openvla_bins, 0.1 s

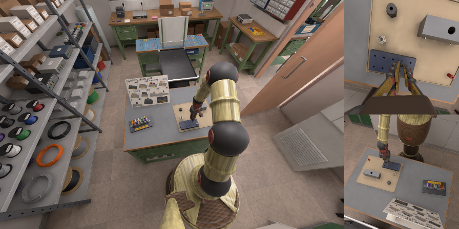R 198 37 1084, 0 54 84, 89 -39 25, 10. Base. Camera 1028, 0 -53 -85

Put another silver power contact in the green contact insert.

125 127 127 128 128 128 11 128 128 128
